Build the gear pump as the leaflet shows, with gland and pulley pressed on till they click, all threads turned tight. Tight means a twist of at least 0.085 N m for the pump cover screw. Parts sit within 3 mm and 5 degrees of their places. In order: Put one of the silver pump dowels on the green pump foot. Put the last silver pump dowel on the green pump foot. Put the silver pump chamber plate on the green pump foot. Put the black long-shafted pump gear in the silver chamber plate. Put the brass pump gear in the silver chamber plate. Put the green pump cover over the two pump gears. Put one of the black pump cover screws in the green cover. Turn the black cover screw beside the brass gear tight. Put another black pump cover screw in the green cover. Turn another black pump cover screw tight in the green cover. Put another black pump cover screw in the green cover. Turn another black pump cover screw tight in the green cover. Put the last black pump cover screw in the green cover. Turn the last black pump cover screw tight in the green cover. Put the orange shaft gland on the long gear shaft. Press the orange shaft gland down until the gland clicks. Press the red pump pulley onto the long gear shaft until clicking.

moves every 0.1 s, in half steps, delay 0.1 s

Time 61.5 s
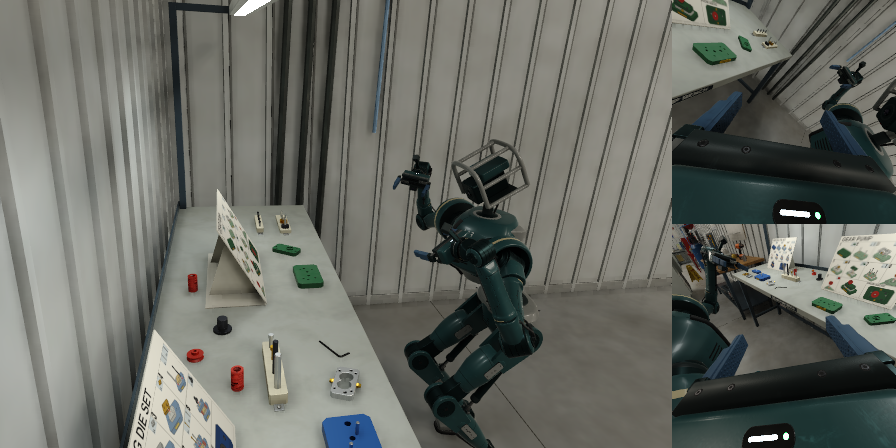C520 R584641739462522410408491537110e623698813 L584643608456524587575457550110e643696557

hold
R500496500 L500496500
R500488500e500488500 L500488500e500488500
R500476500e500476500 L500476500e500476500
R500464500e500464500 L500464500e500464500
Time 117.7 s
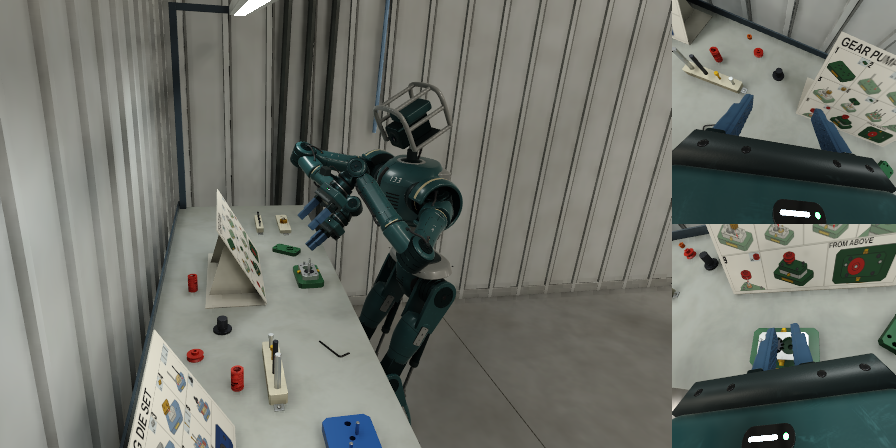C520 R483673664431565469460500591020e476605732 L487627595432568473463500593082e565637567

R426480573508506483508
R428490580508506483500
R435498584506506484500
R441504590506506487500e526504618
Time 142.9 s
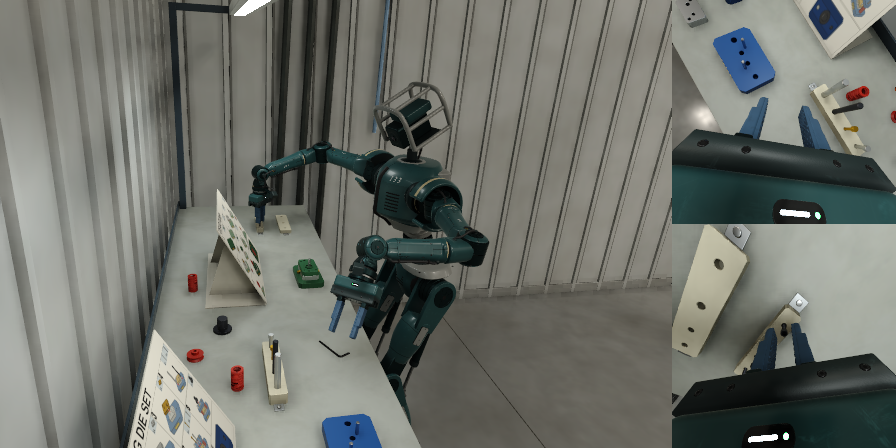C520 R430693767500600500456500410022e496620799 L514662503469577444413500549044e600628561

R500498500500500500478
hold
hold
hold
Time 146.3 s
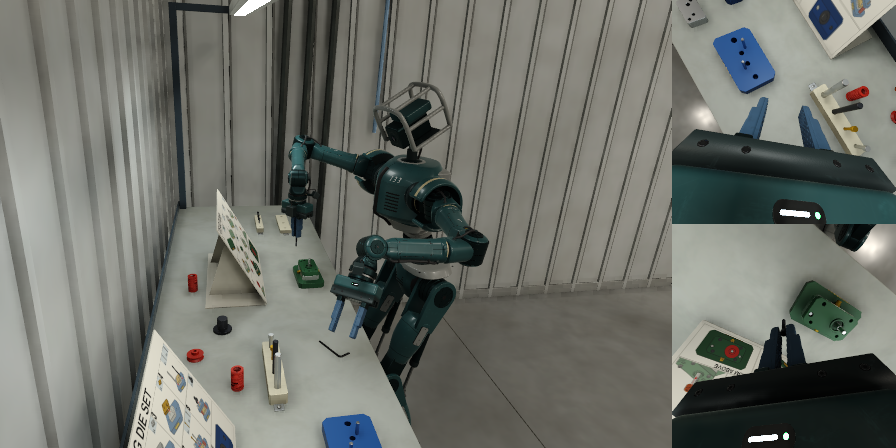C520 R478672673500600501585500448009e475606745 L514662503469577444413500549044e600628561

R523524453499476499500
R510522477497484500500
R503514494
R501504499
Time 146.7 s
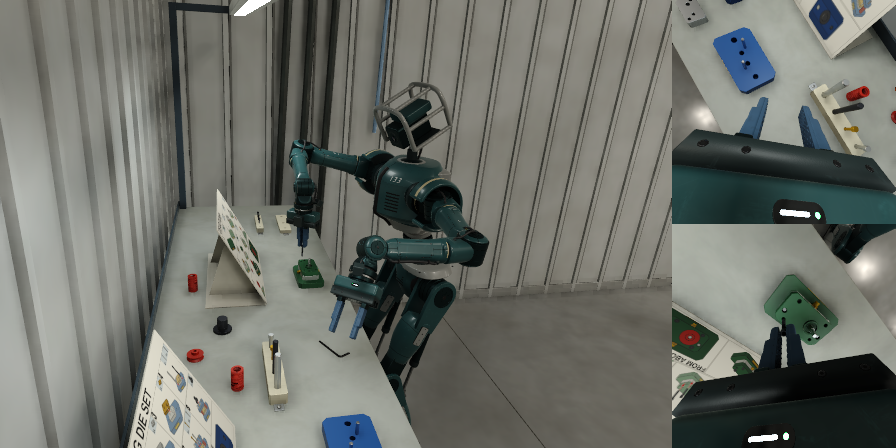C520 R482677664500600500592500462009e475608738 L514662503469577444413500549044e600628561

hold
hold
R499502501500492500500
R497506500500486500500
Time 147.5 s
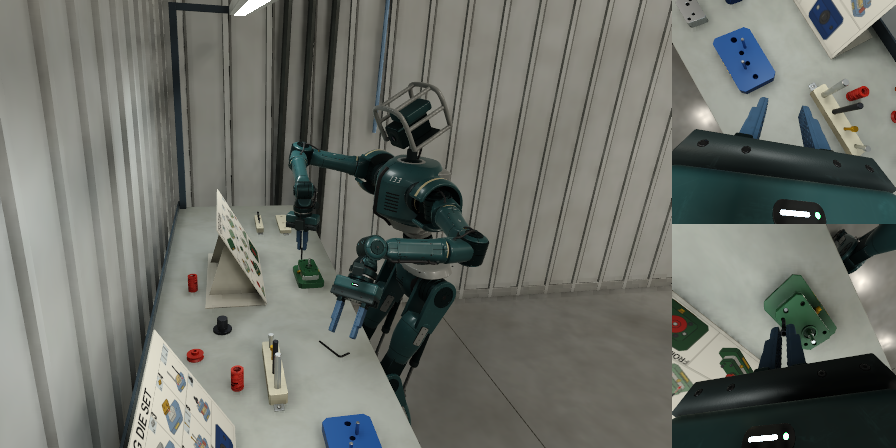C520 R482679664500600500597500478009e475610738 L514662503469577444413500549044e600628561

R499512499500486500500
R500516500500494500500
R500522500
R500528500
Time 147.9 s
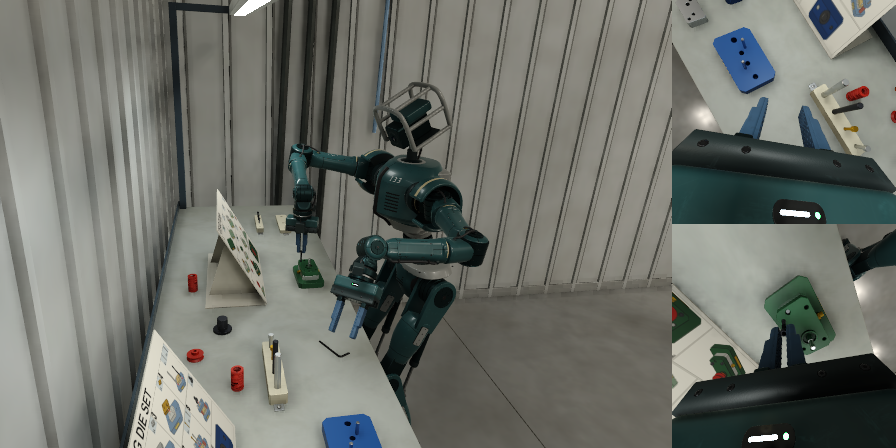C520 R481683664500600500599500487009e474612737 L514662503469577444413500549044e600628561

R500532500
R501530499
R501524499
R500516500
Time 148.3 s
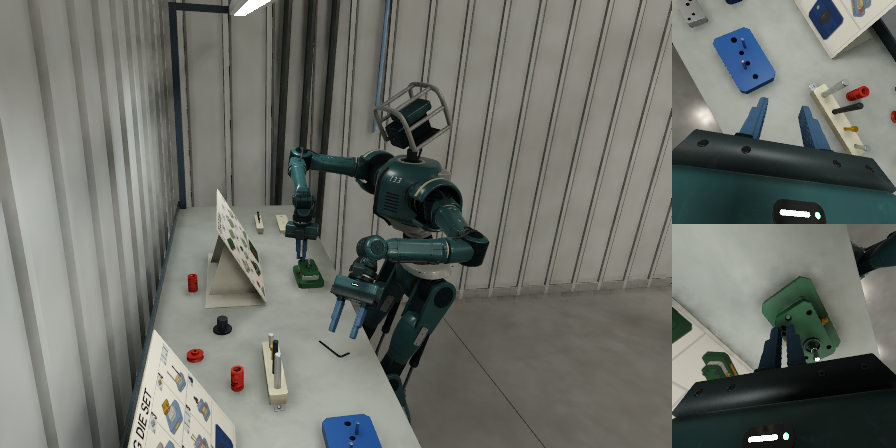C520 R481689663500600500599500487009e474616736 L514662503469577444413500549044e600628561

R499510501
hold
hold
hold
R500504500500546500500e501492499
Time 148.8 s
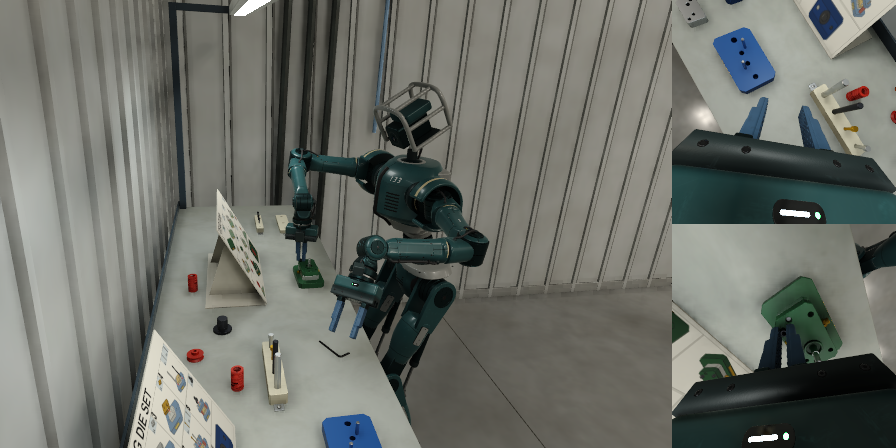C520 R481689663500600500599500487009e474616736 L514662503469577444413500549044e600628561

R500504500500590500500
R500504500500612500500
R500504500500614497500
R500504500500614497500e501490499
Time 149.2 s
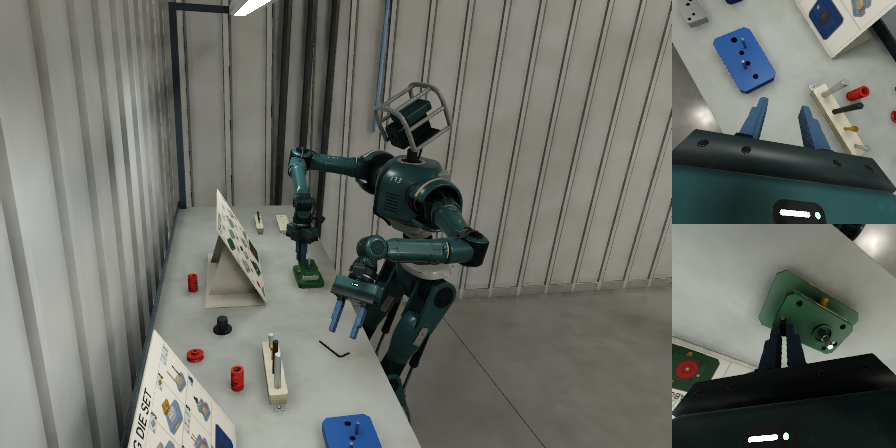C520 R481689663500600500566500425009e474615736 L514662503469577444413500549044e600628561

R500504500500614500500
R500504500500614500500
R500504500501614499500
R500504500500616497500
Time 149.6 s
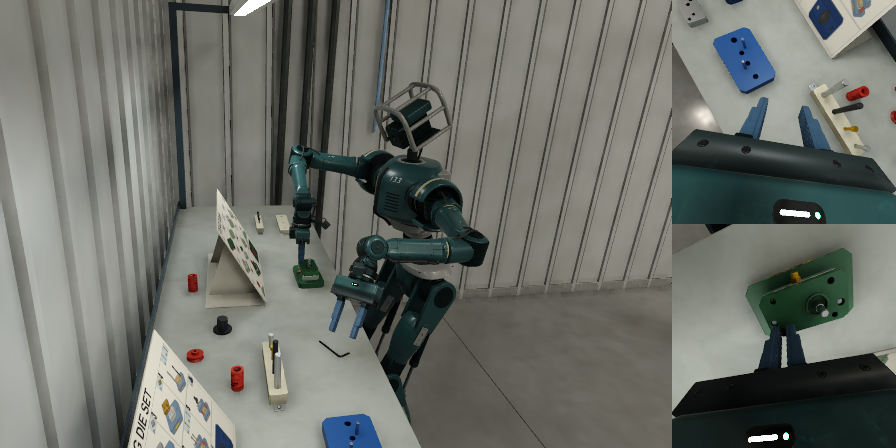C520 R481689663500600500491500400009e475613735 L514662503469577444413500549044e600628561

R499504501500616500500e503486497
R499504501500614500500
R499504501501614499500
R500504503501614499500
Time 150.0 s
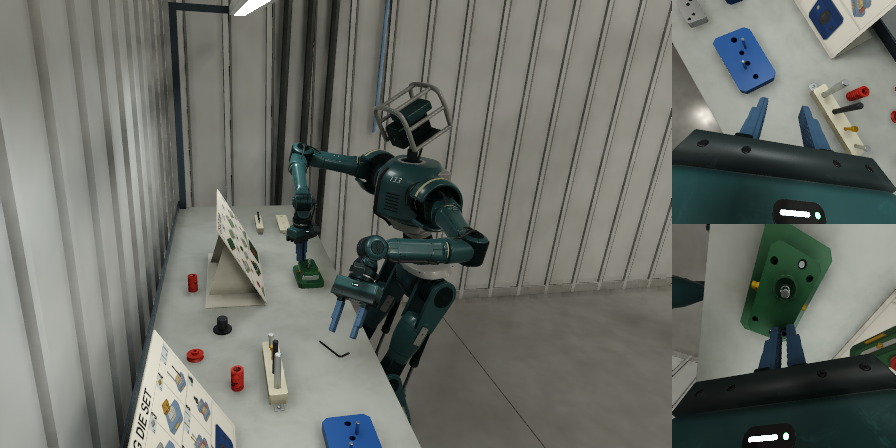C520 R481689663500600500421500439009e475610735 L514662503469577444413500549044e600628561

R500504503501614499500
R500504503501614499500e504486493
R500504503501616499500
R500504503501616499500
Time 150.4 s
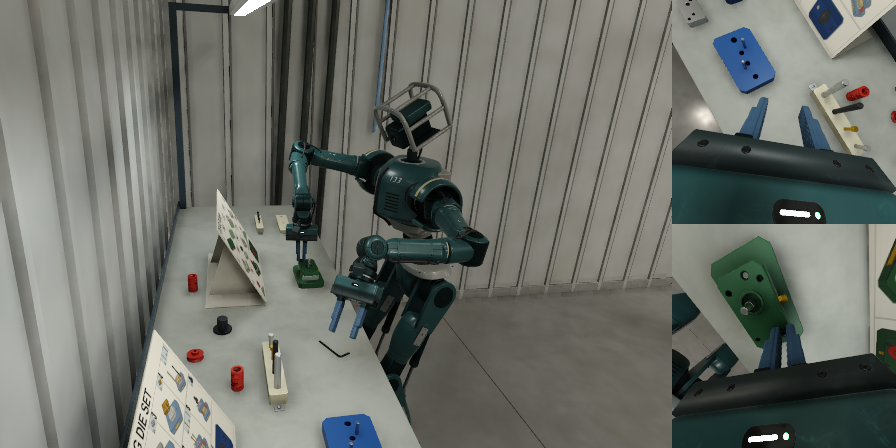C520 R481689663500600499401500516009e476608734 L514662503469577444413500549044e600628561

R500504503501614499500
R500504503503614500500
R500504503503614500500e507482490
R500502503501616499500
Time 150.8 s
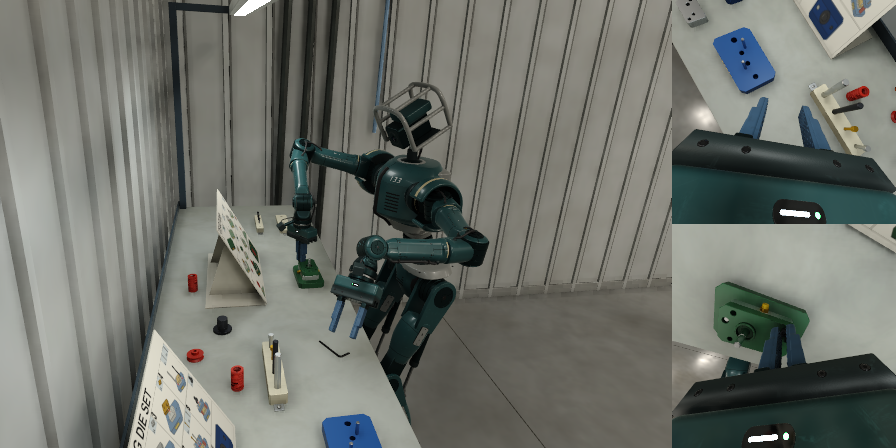C520 R481689663500600499443500582009e476605733 L514662503469577444413500549044e600628561

R500502503501616499500
R500502503501614499500
R500502503501614499500e508480488
R500502503501614499500
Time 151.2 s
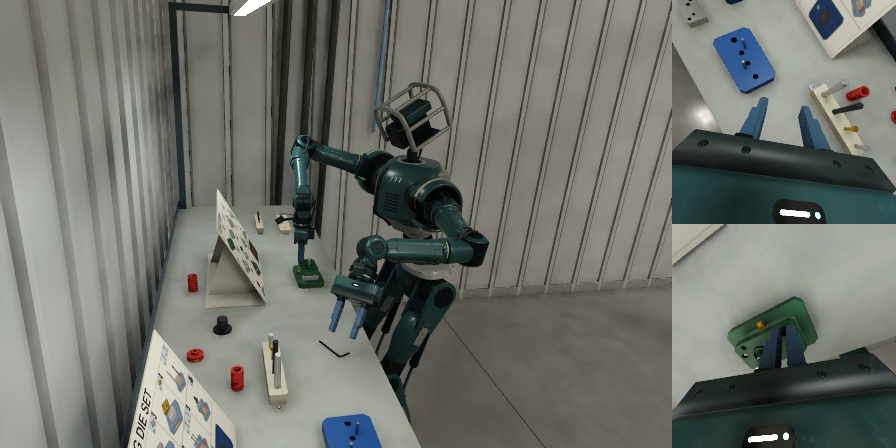C520 R481689663500600499523501597009e478601731 L514662503469577444413500549044e600628561

R500502503501612499500
R500502503501612499500
R500502503501598499510
R500502503503524500505
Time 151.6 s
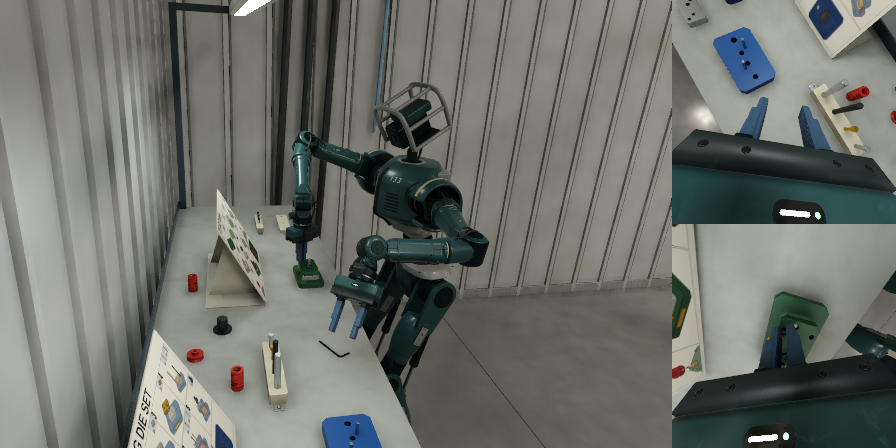C520 R481690663500600499584501554010e480597729 L514662503469577444413500549044e600628561

R500502503503440500500
R500500500500396500500
R500500500499388499500e492516509
R499500499499388501500
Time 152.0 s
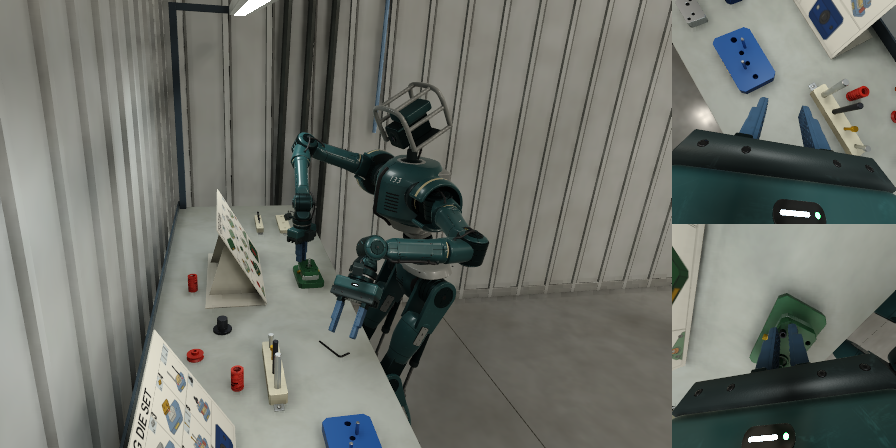C520 R481690664500600500541500591014e478600730 L514662503469577444413500549044e600628561

R499500499499386501500
R501500499500386500500
R500500500500388500500
R500500500499388501500
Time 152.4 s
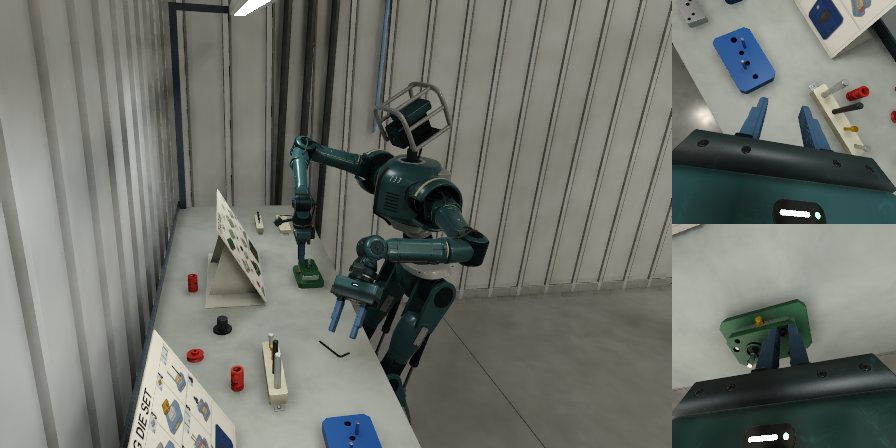C520 R481690664500600500462500593014e477604732 L514662503469577444413500549044e600628561

R500500500499386501500
R500500500499386501500
R500500500500386500500e497510503
R500500500500386500500
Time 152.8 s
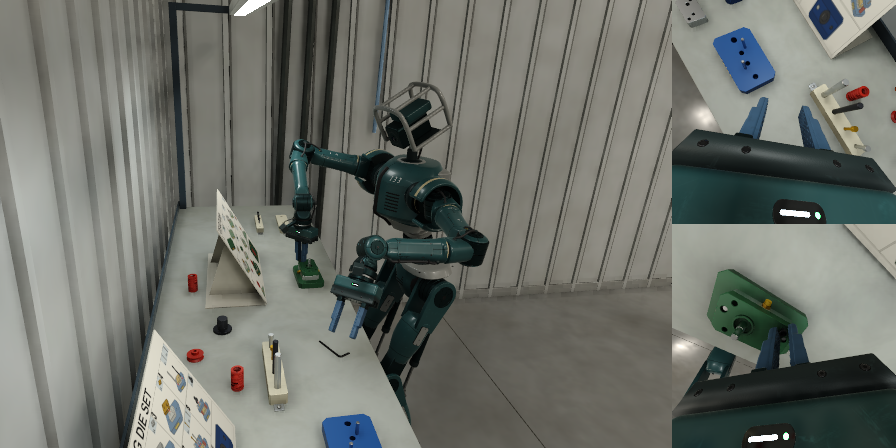C520 R481690664500600500407500536014e476608734 L514662503469577444413500549044e600628561

R501500499500388500500
R500500500500388500500
R500500500499388501500
R500500500499386501500e499508501
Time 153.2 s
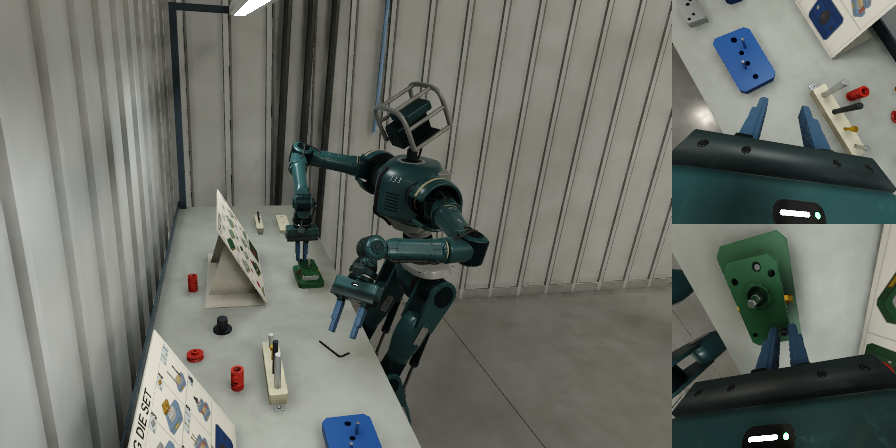C520 R481690664500600500410500457014e475611735 L514662503469577444413500549044e600628561

R500500500500386500500
R500500500500388500500
R500500500500388500500
R500500500500386500500
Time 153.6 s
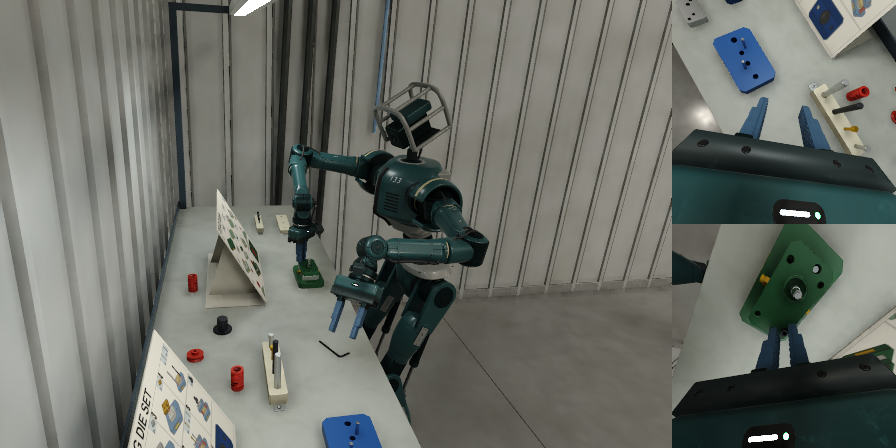C520 R481690664500600500460500408014e475612735 L514662503469577444413500549044e600628561

R500500500500386500500e499504504
R500500500499388501500
R500500500499388501500
R500500500500388500500
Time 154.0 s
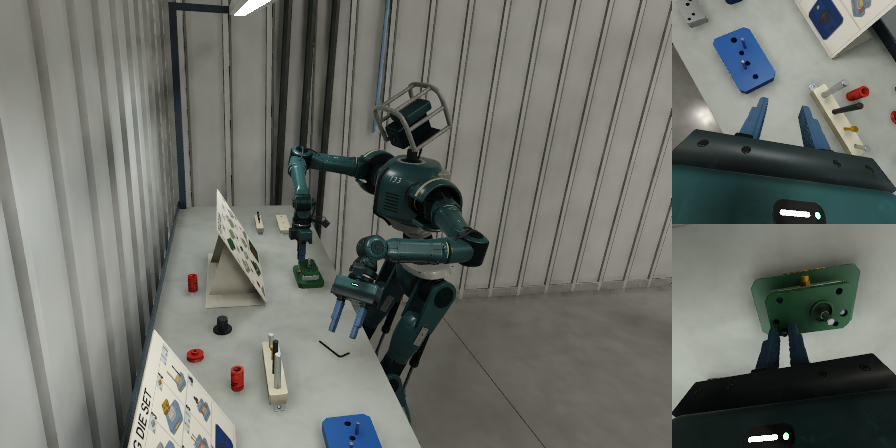C520 R481690664500600500549500413014e474614736 L514662503469577444413500549044e600628561

R499500499500388500500
R500500500500386500500e500500500
R500500500499394501500
R500502500499432501500
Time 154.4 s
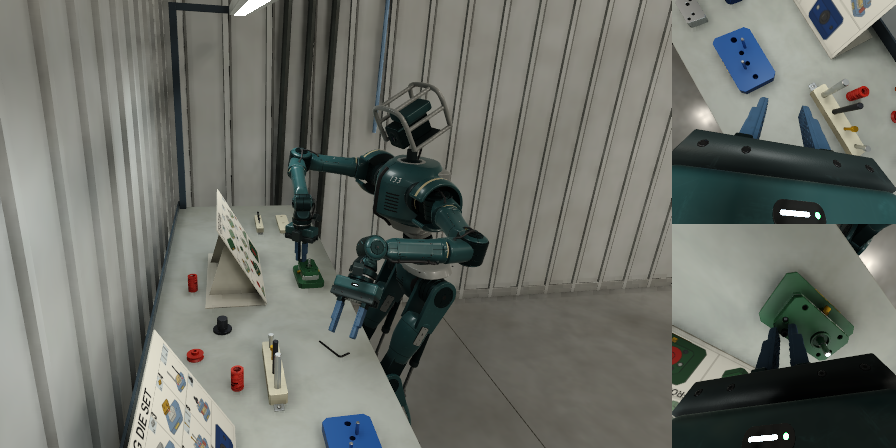C520 R481690664500600500594499466014e474615736 L514662503469577444413500549044e600628561

hold
hold
hold
R501500499500544500486
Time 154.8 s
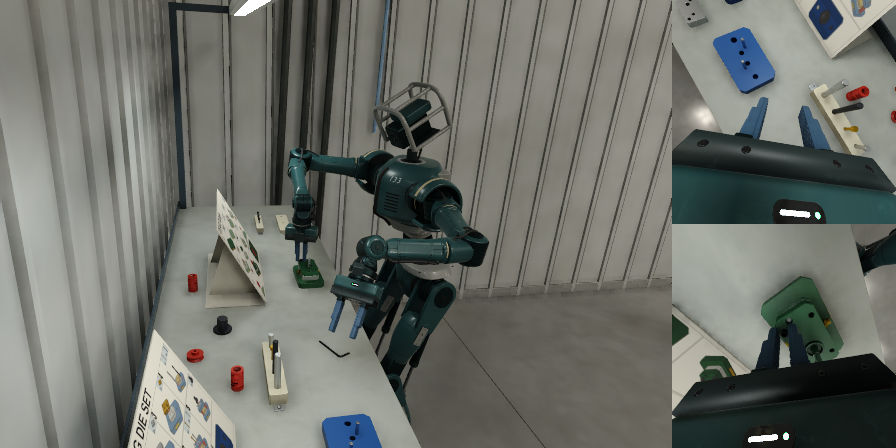C520 R481690664500600499599500485014e474616736 L514662503469577444413500549044e600628561

R501500499501590499500
R500500500501612499500
R500500500501612499500
R500500500500614500500e501490499
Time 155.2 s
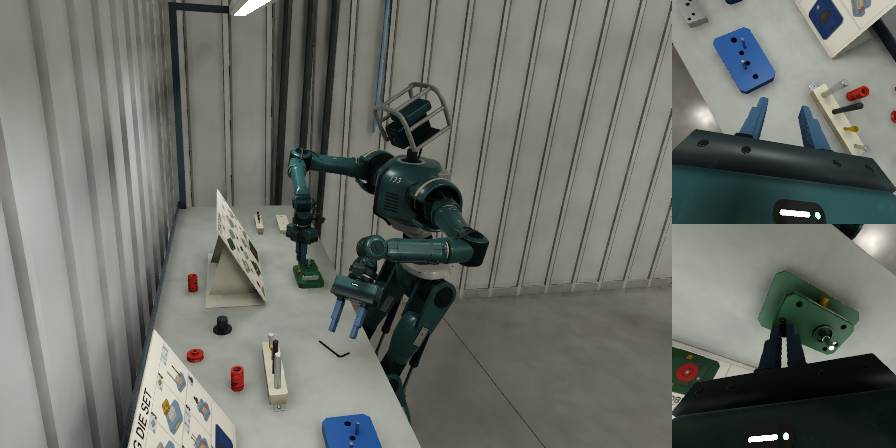C520 R481690664500600500565500424009e474615736 L514662503469577444413500549044e600628561

R500500500500614500500
R500500500501612499500
R499500501501612499500e503488494
R499500501500614500500
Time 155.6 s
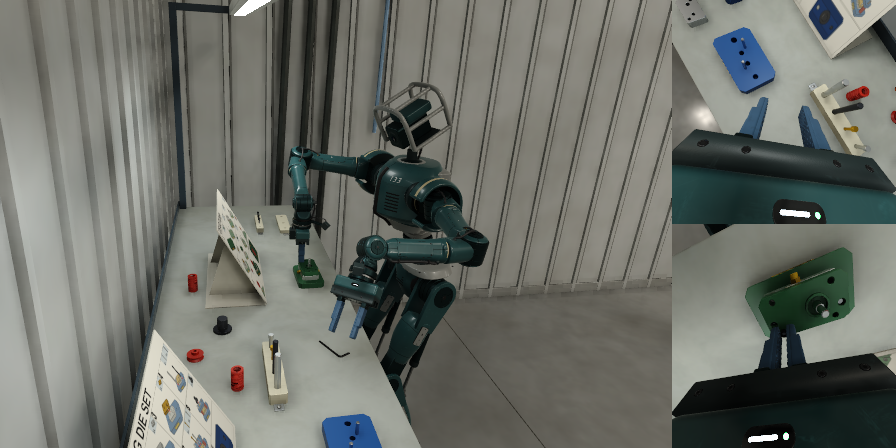C520 R481690663500600500490500401009e474613735 L514662503469577444413500549044e600628561

R499500501500614500500
R499500501501612499500
R499500501501614499500e503486497
R499500501500614500500
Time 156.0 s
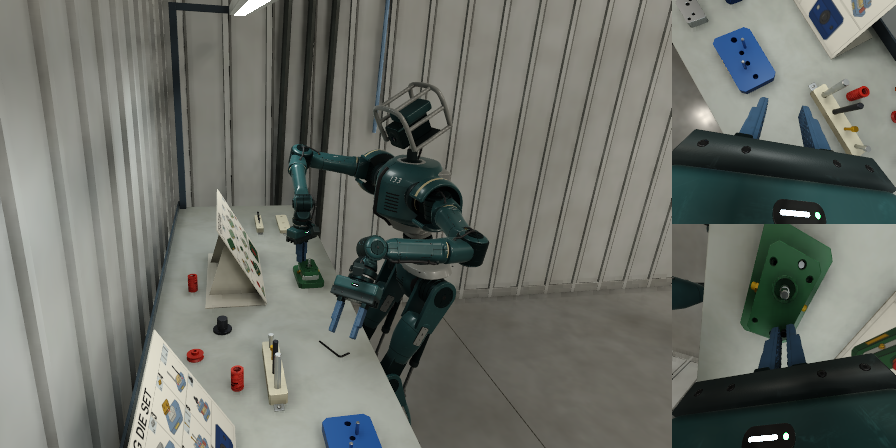C520 R481690663500600500420500440009e475611735 L514662503469577444413500549044e600628561

R500500503503614500500
R500500503501614499500
R500500503501612499500
R500500503501612499500e504484496
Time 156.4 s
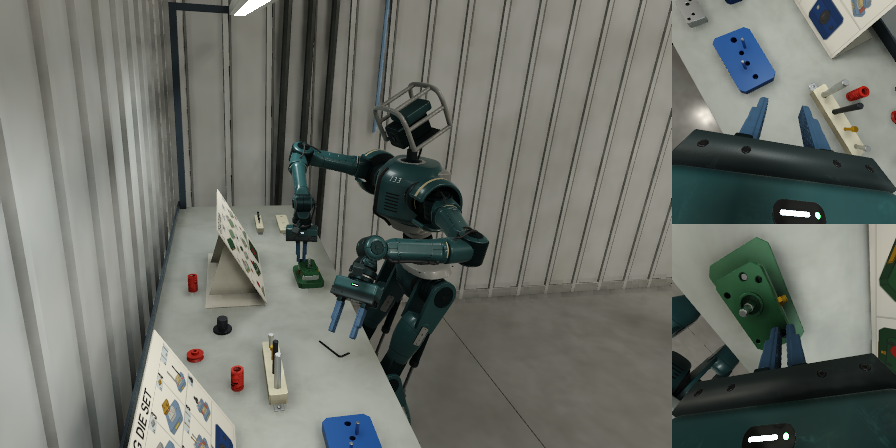C520 R481690663500600499400500507009e475609734 L514662503469577444413500549044e600628561

R500500503501612499500
R500500503501614499500
R500500503501614499500
R500500503501612499500e507480490
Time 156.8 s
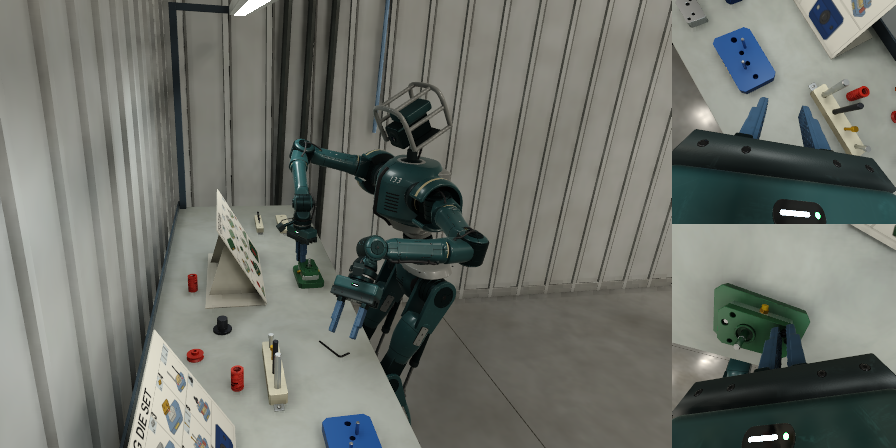C520 R481690663500600499445501583009e476606733 L514662503469577444413500549044e600628561

R500500503501612499500
R500500503501614499500
R500500503501614499500
R500500503501612499500
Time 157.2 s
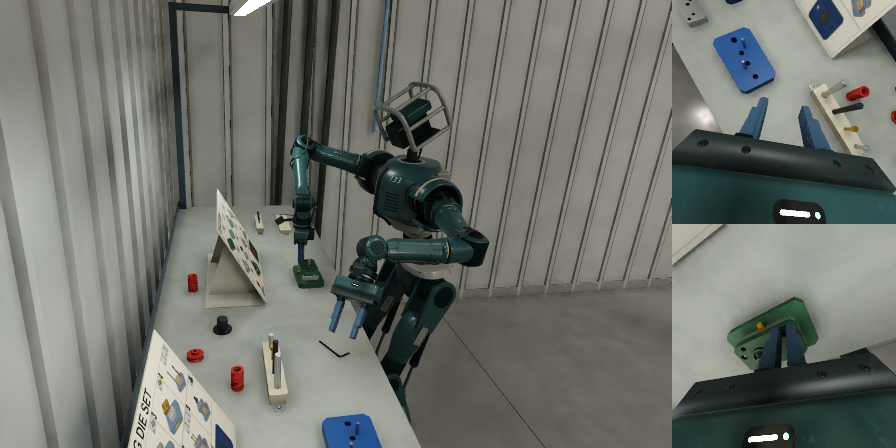C520 R481690663500600499513501599009e477603732 L514662503469577444413500549044e600628561

R500500503503612497500
R500500503503614497500e511478485
R500500503503598500510
R500500503501522501505
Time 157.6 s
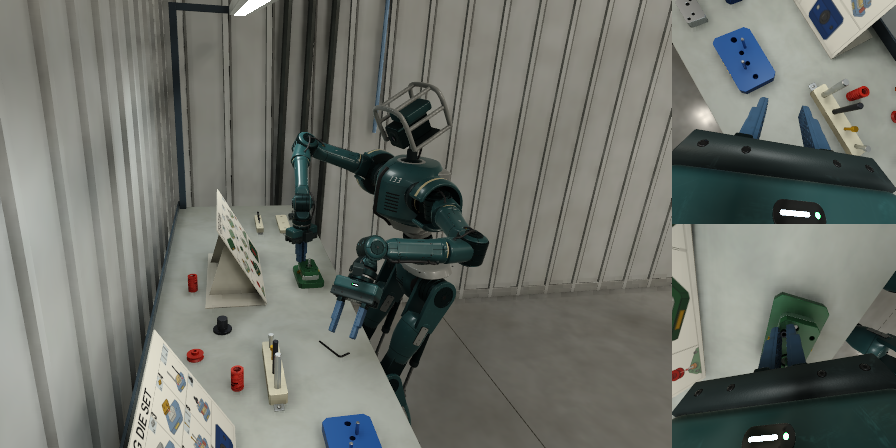C520 R481690664500600500585500553014e479598729 L514662503469577444413500549044e600628561

R501498499500440500500
R500500500500396500500
R500500500500388500500
R500500500499386501500
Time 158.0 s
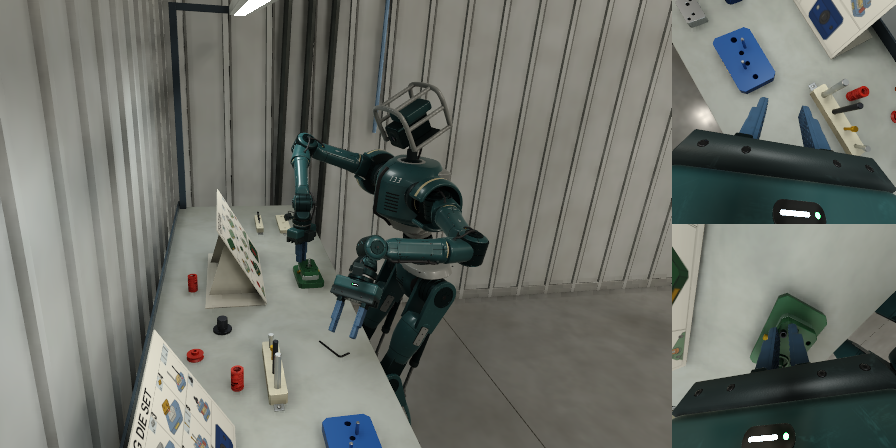C520 R481690664500600500542500591014e478601731 L514662503469577444413500549044e600628561

R500500500499386501500
R501500499500386500500
R500500500500386500500e496512504
R500500500499388501500
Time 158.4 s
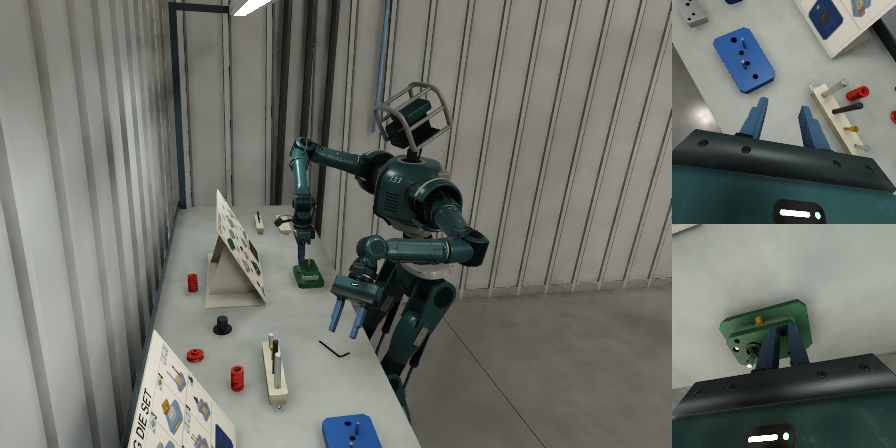C520 R481690664500600500462500592014e476605732 L514662503469577444413500549044e600628561

R500500500499388501500
R500500500500388500500
R499500499500386500500
R500500500499388501500
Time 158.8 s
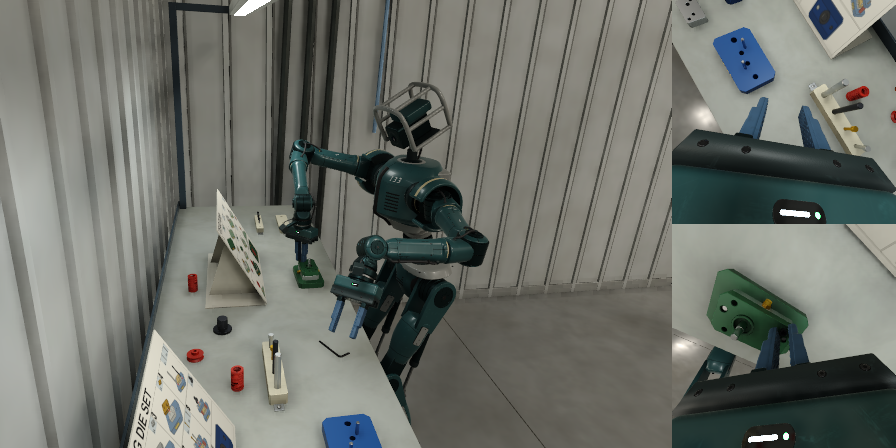C520 R481690664500600500407500535014e475608734 L514662503469577444413500549044e600628561

R500500500499388501500
R500500500500386500500e499506501
R500502500500386500500
R501500499499388501500
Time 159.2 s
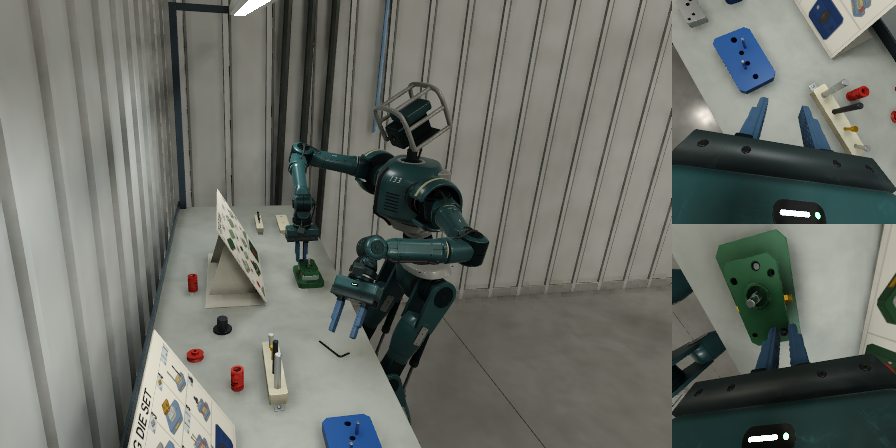C520 R481690664500600500410500456014e475610734 L514662503469577444413500549044e600628561

R500500500499388501500
R500500500500386500500
R500500500500386500500
R500500500500388500500e500504497
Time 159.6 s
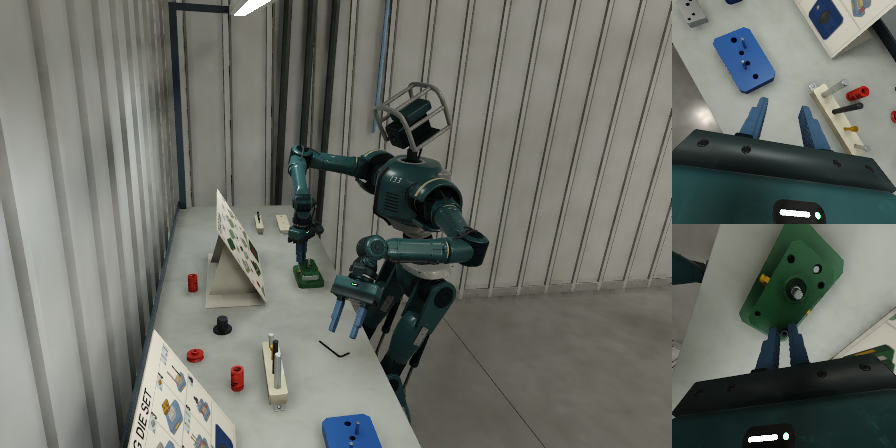C520 R481690664500600500461500408014e474613735 L514662503469577444413500549044e600628561

R500500500500388500500
R500500500499388501500
R500500500499386501500
R500500500499386501500
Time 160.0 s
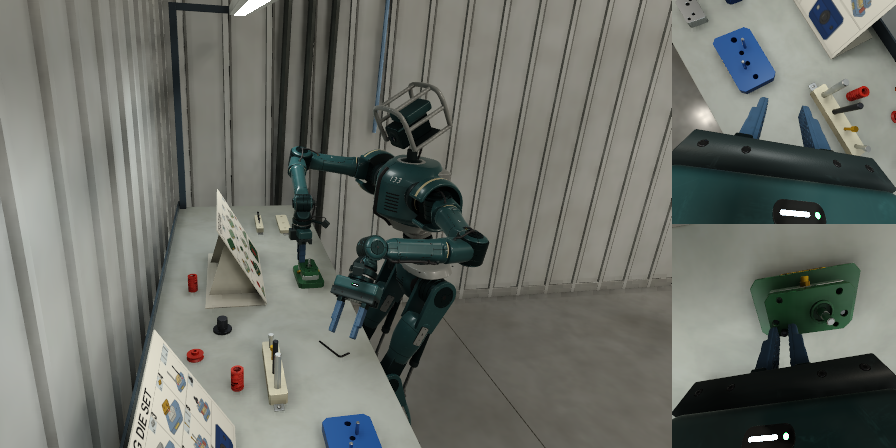C520 R481690664500600500539500408014e474614736 L514662503469577444413500549044e600628561

R500500500500386500500
R500500500501388501500e500504497
R500500500500396503500
R500500500500432500500
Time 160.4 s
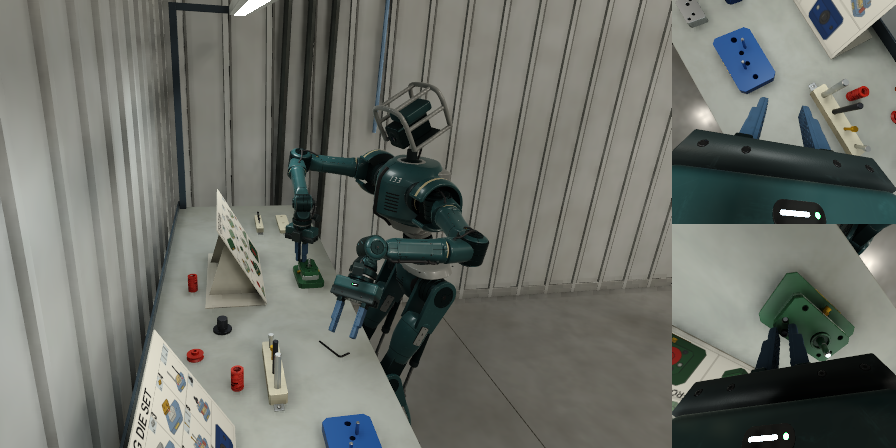C520 R481690664500600500594500465014e474616736 L514662503469577444413500549044e600628561

R500500500
R500500500500496500500
hold
R500500500
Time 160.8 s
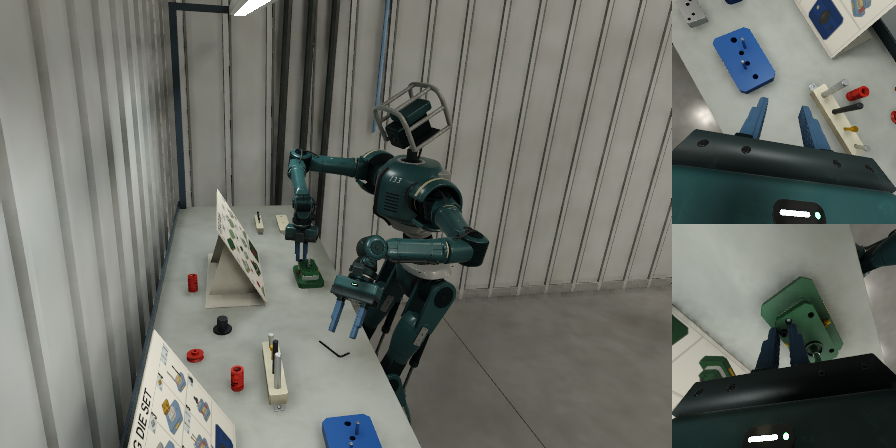C520 R481690664500600500599500485014e474616736 L514662503469577444413500549044e600628561

R499500499500508500486
R499500499500546500500
R500500500500586500500e501490499
R500500500500608500500
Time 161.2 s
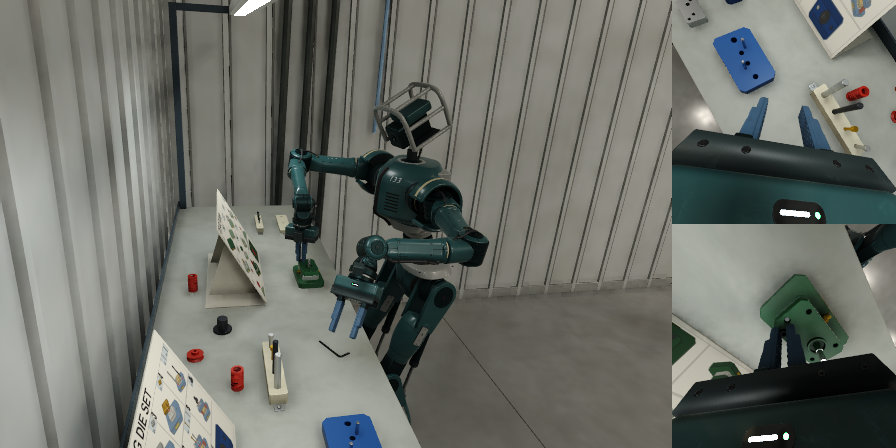C520 R481690664500600500590500456009e474616736 L514662503469577444413500549044e600628561

R500500500501612499500
R500500500501614499500
R500500500500612500500e501488499
R500500500500614500500
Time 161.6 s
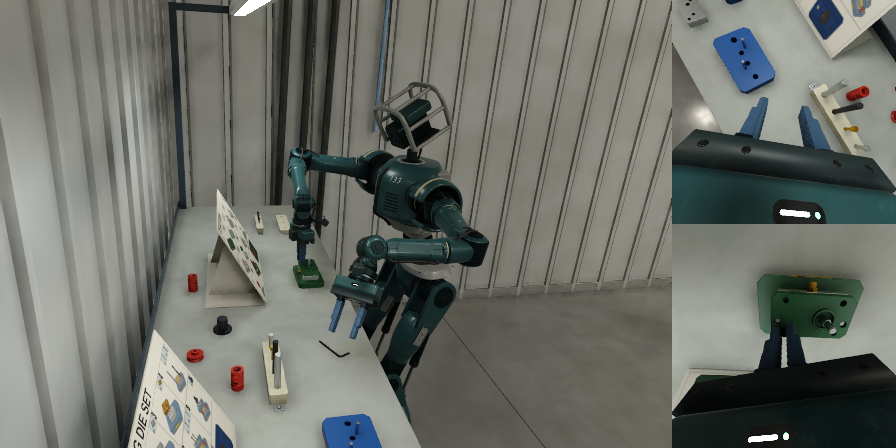C520 R481690663500600500530500405009e474614735 L514662503469577444413500549044e600628561

R500500500500614500500
R499500501500612500500
R499500501501612499500e503488497
R499500501501614499500
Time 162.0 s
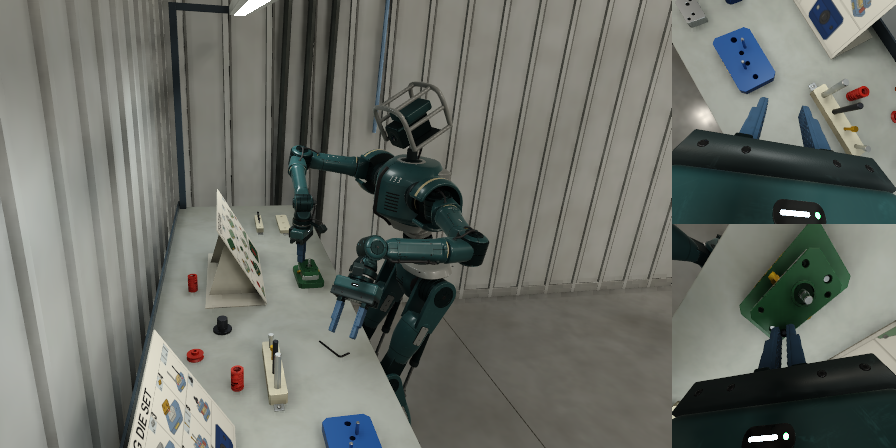C520 R481690663500600500451500413009e475612735 L514662503469577444413500549044e600628561

R499500501500614500500
R499500501500612500500
R500500503501612499500e503486497
R500500503501614499500
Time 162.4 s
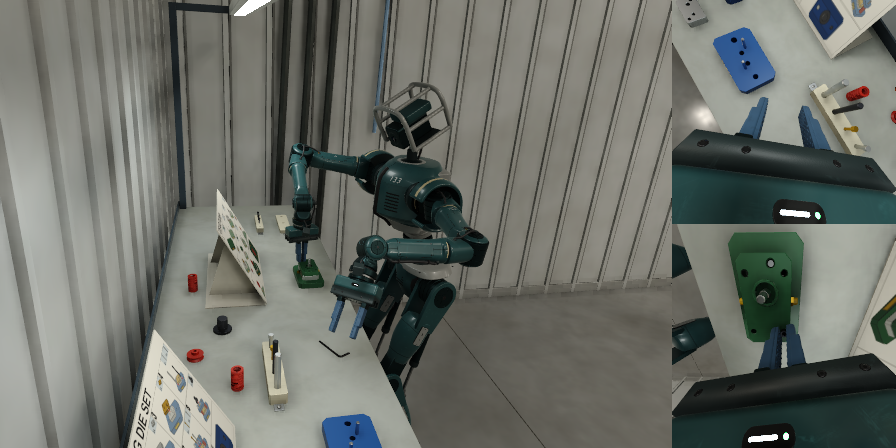C520 R481690663500600500406500466009e475611735 L514662503469577444413500549044e600628561

R500500503501614499500
R500500503501614499500
R500500503501614499500e505482491
R500500503501612499500
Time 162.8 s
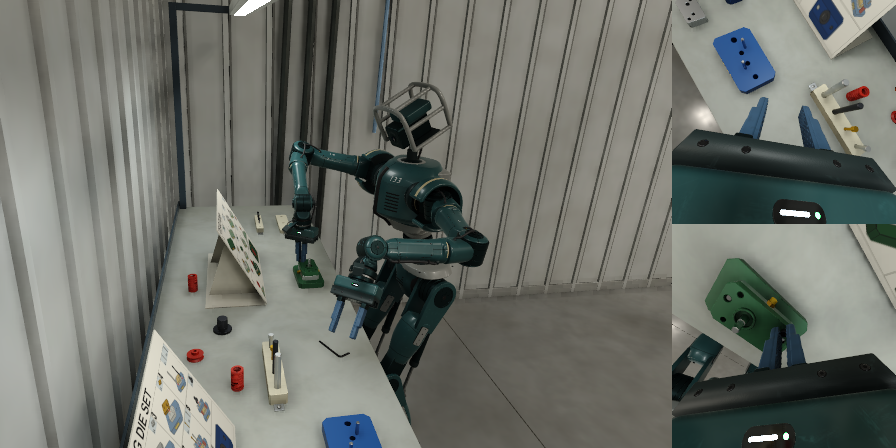C520 R481690663500600499416501555009e476607733 L514662503469577444413500549044e600628561

R500500503503612500500
R500500503503614500500
R500500503501614499500
R500500503501614499500
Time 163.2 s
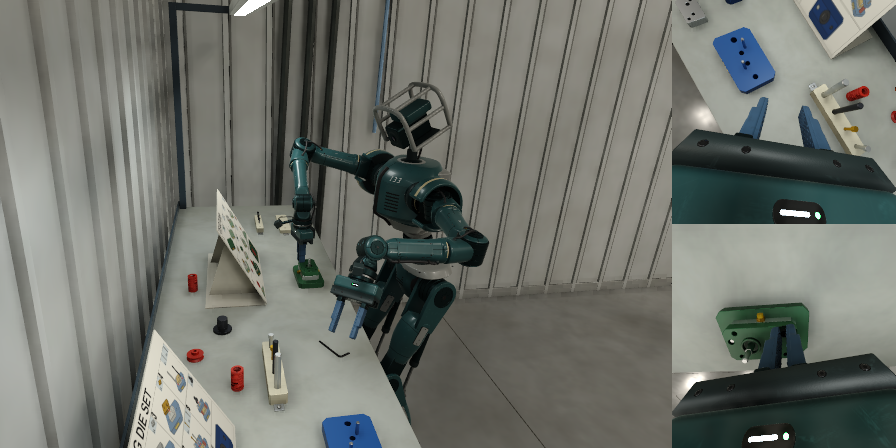C520 R481690663500600499482501598009e477605732 L514662503469577444413500549044e600628561

R500500503501612499500e508478491
R500500503501612499500
R500500503503612500500
R500500503503614500500
